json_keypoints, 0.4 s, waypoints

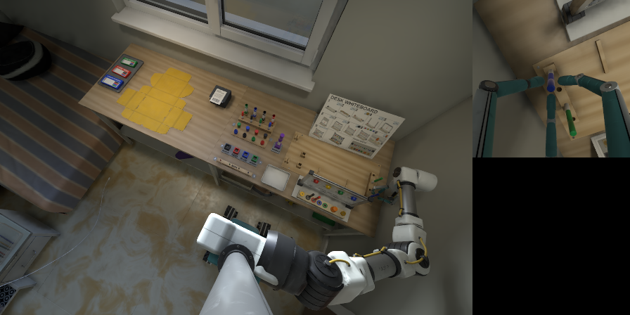R 555 -590 111, 0 0 -100, 82 58 0, 25, tips 0 -19 199, 17 9 200, -17 10 199. Base. Camera 27 11 1253, 33 16 -93, 42 -91 -1
{"arm": {"points": [555.4, -590.0, 231.2, 536.8, -602.8, 111.2, 573.9, -576.4, 111.2], "thumb": [0.0, -18.9, 199.3], "index": [16.7, 9.4, 199.7], "middle": [-16.8, 9.7, 199.4]}, "base": [0.0, 0.0, 0.000]}

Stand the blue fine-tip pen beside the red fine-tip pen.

{"arm": {"points": [555.1, -589.9, 231.3, 542.3, -598.6, 111.3, 567.9, -580.4, 111.3], "thumb": [0.0, -10.7, 200.2], "index": [8.1, 5.0, 199.5], "middle": [-9.8, 5.5, 200.2]}, "base": [0.0, 0.1, 0.000]}
